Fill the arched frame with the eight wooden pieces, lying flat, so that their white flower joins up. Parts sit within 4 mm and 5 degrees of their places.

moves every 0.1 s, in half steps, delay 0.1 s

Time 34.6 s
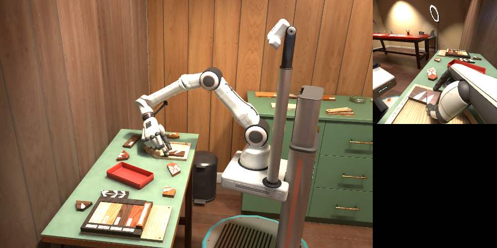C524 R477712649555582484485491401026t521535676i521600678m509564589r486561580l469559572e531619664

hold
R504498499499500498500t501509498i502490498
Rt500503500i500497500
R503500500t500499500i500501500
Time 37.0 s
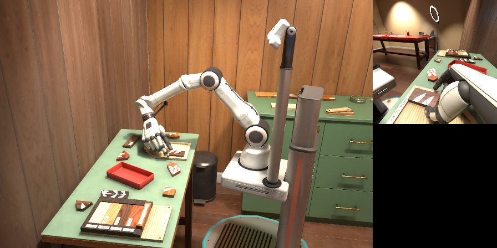C524 R477712647556582484485491402034t522529677i522606678m509562605r486557594l470555585e531618663

hold
Rt499498500
hold
Rt499497500
R501496502t499496500i500501500
R503478500t499492500i499504500
R504456495500504503500
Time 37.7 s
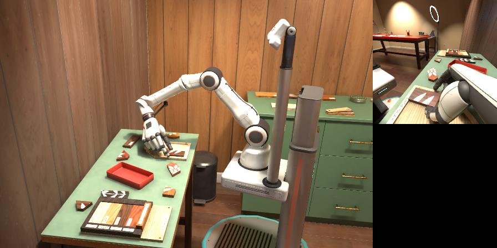C524 R477711648556581484485491402037t521526677i522607678m509562605r486557594l470555585e532618663

R506446471503520510500t501497500i500503500
R511452443506536518500t501500500
R515468425510546520500
R516486419511550522500t500501500
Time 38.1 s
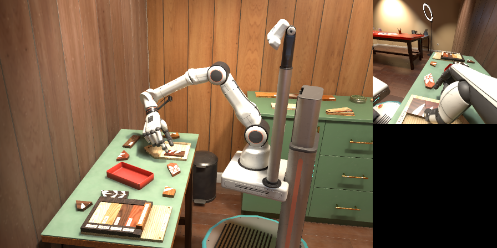C524 R478701639545587478468492405043t521522677i521610678m509562605r486557594l470555585e548605657

R515494418511552522500
R514496416511552519500
R512496435509540513500
R508498460506526508500
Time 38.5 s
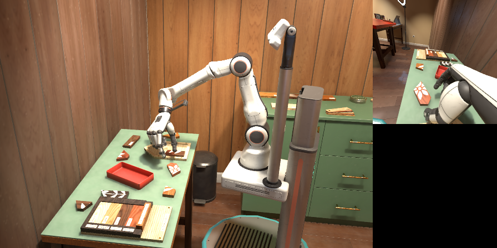C524 R479701623527593474440495420042t521523677i522610678m509562605r486557594l470555585e567597650

R505498469503522508500
R506498461505524506500
R510498446506530505500
R510498431506540505500
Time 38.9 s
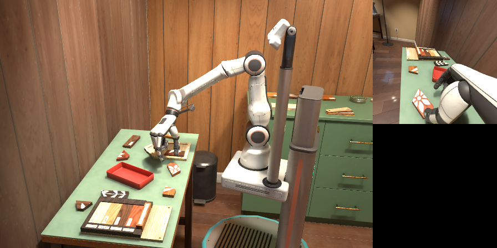C524 R480701614518595474427495432042t521523677i522610678m509562605r486557594l470555585e580594646

R511498430505542504500
R510496441505534504500
R507496455504526502500
R504498468501520502500
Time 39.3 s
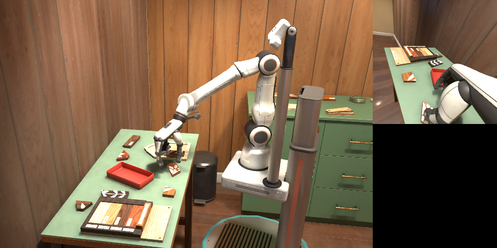C524 R481701600509596475411497455042t521523677i522610678m509562605r486557594l470555585e594594645

R503498470500516500500
R505498469500518500500
R506498464500520500500
R506498464500520500500
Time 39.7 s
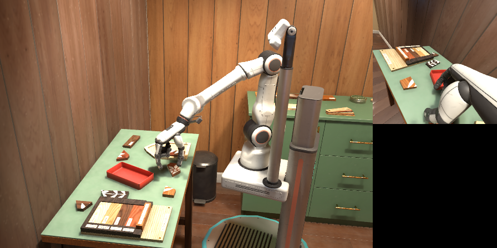C524 R482701593506597475405498469042t521523677i522610678m509562605r486557594l470555585e597594647

R504498465498520501500
R504498468497520500500
R505498469496518498500
R505498469497518500500
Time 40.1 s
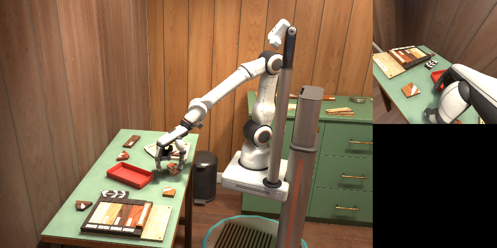C524 R482701584502597474401498485042t521523677i522610678m509562605r486557594l470555585e598594648

R504498468497518500500
R504498468496518498500
R504500478498516497500
R505500479497514500500
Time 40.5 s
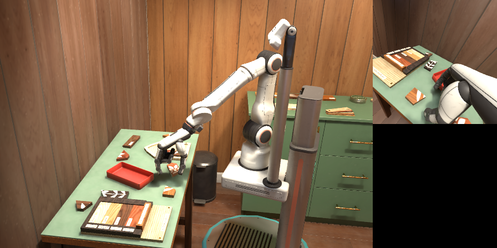C524 R483701577500596472400499498042t521523677i522610678m509562605r486557594l470555585e595594648

R505502469497518500500
R505508462496524498500
R503516463494522499500
R503522473496516501500
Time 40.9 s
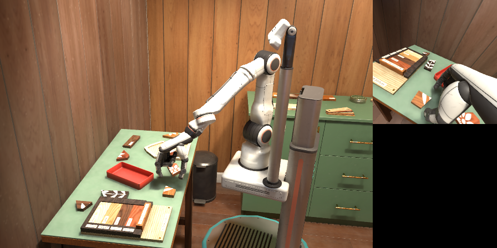C524 R484702570496596471401500513042t521523677i522610678m509562605r486557594l470555585e591594646

R502522486
R502516496
R501508502499502498500
hold
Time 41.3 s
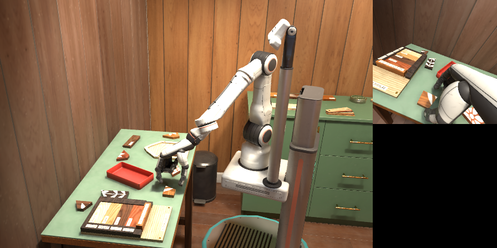C524 R484706567494595470402500518042t521523677i522610678m509562605r486557594l470555585e588594644

R501500502500500500500
hold
hold
hold
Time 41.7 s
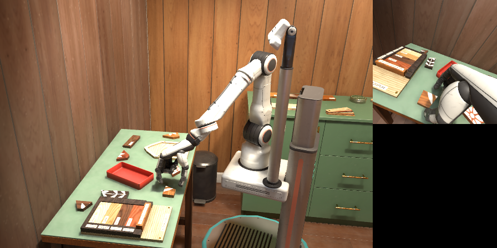C524 R484707567494595470402500519042t521523677i522610678m509562605r486557594l470555585e588594643

hold
R500498503
R498498504
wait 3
R500502497
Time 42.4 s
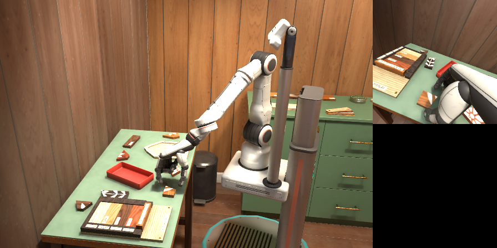C524 R483707567494595470402500519042t521523677i522610678m509562605r486557594l470555585e588594643

R497508492
R496510491
R496512488498500501500
R497518490
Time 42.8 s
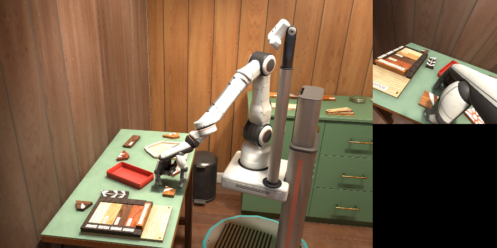C524 R483709565494595470402500519042t521523677i522610678m509562605r486557594l470555585e586594642

R500526493
R500524497
R501518502
R501508502
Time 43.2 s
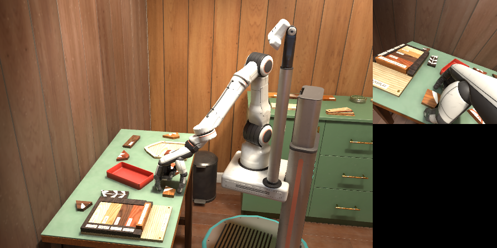C524 R482714564494595470402500519042t521523677i522610678m509562605r486557594l470555585e583594639

hold
hold
R501498502t500503500i500497500
R501496502t500509500i500491500
Rt500512500i500487500
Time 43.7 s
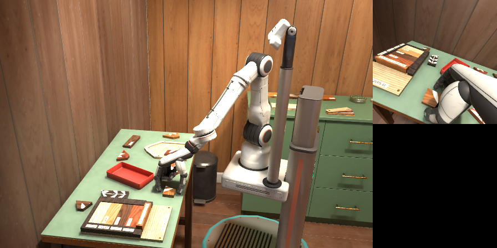C524 R482715564494595469402500519040t521524677i522609678m509562605r486557594l470555585e582594638

Rt500512500i500487500
Rt500510500i500493500
Rt500501499i500496498
Rt501506498i501491497m500500497r500500497l501501497
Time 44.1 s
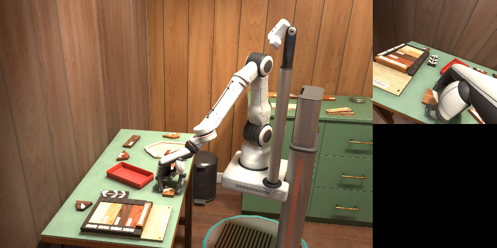C524 R482714564494595470402500519027t521533677i521600679m509562605r486557594l470555585e582594638

Rt501510497i501486496m500499495r500500496l501501496
Rt501513498i501488498r500500496
Rm500500495r500500496l501501496
Rt501513498m500500495r500500496
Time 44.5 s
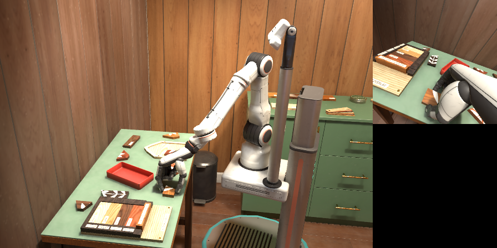C524 R482714564494595470402500519026t521532677i521598678m509561600r486557590l470556581e582594638

Rr500500496l500501497
Rm500500496r499501496l500500497
Ri502487497m500500496r499501496l500501497
R501494502
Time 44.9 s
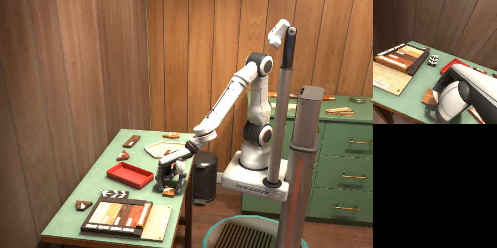C524 R482714564494595470402500519026t521533677i521598678m509562594r486558584l470558576e582594638

R501478502m500501496r500501497l500501497
R501458504
R502440520500498500500m500502498r500502498l500501498
R503434542500494500500
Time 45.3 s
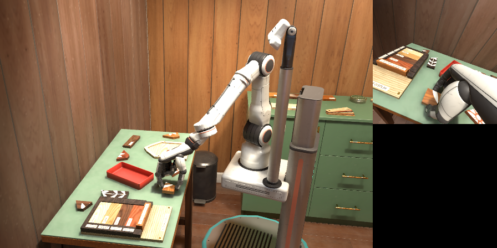C524 R482708565494595470402500519027t521533677i521598678m509563590r486559581l469559573e585594640

R507454564500488497500m500501499r499502498
R507480579500486497500
R506496577500486497500
R505498568502486499500
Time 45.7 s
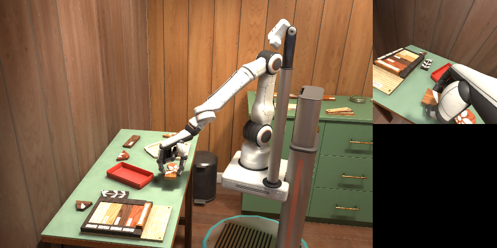C524 R484700581499595469400501509027t521533677i521598678m509564589r485560580l469560572e598594650

R504500561502486499500
R506500557502486499500
R505498555502488499500
R507500554500486497500
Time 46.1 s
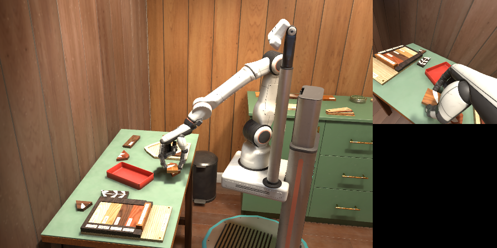C524 R485700593502595469400502499027t521533677i521598678m509564589r485560580l469560572e605595650

R505500551500484497500
R504498546502484499500
R503498542502486499500
R502500530502490499500
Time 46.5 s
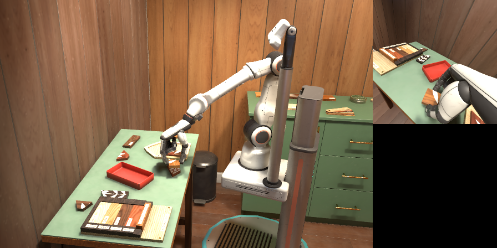C524 R486700602507595469401503489027t521533677i521598678m509564589r485560580l469560572e606595648

R502500530502490499500
R504500546502482499500
R505500565502474499500
R507500579500466497500
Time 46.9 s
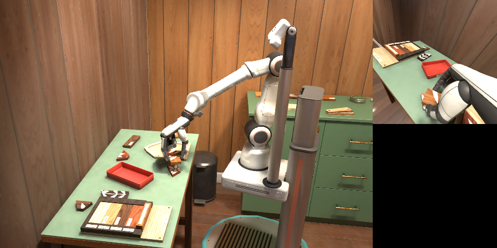C524 R487700613511595471403504475027t521533677i521598678m509564589r485560579l469560572e604595645

R507500581500464497500
R505500575502466496500
R506500560502470496500
R504500539503478498500
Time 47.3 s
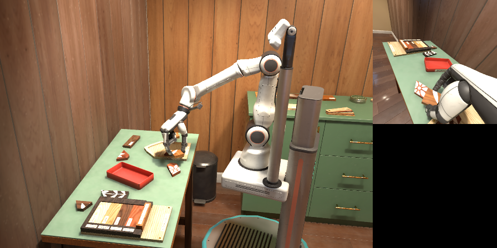C524 R489700628519595475413505452027t521533677i521598678m509564589r485560579l469560572e594594644

R503500528502486499500
R506500535502480496500
R505500555502466496500
R507502581502450496500
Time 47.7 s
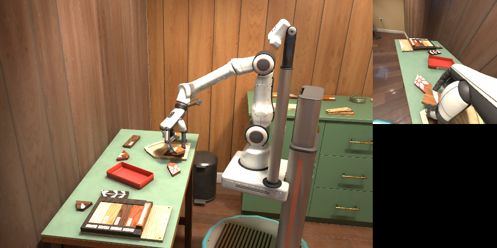C524 R490700637524595480422506437027t521533677i521598678m509564589r485560579l469560572e586594646

R510500599502436496500
R510500603504430495500
R510502596504432495500
R508506580504440495500
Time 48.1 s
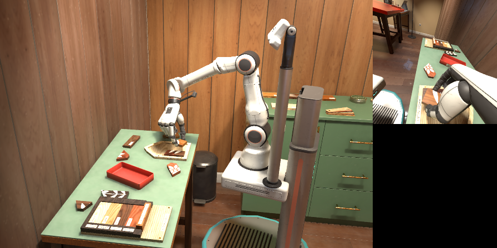C524 R492700656530595493455507411027t521533677i521598678m509564589r485560579l469560572e572596653

R508512563504452495500
R506520540505468496500
R505524524503482498500
R503522510
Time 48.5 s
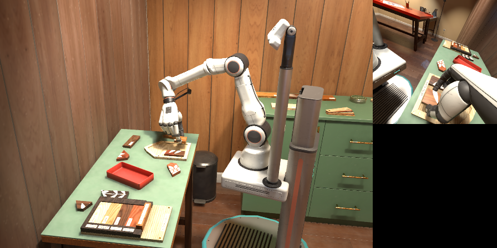C524 R493703668531595503484509402027t521533677i521598678m509564589r485560579l469560572e560600659

R502516503502496499500
R503506500502498499500
hold
hold
